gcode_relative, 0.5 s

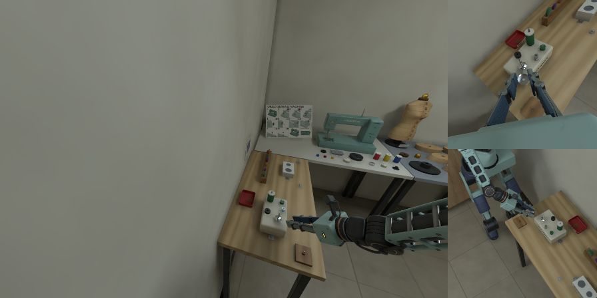R 480 35 128, 45 57 -69, 78 -63 -1, 28. Camera 5 164 704, 81 28 -52, 32 -95 0

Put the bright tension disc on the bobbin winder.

G91 G1 X39.0 Y46.9 Z13.2 A-0.2 B-0.1 C5.0 S22.5
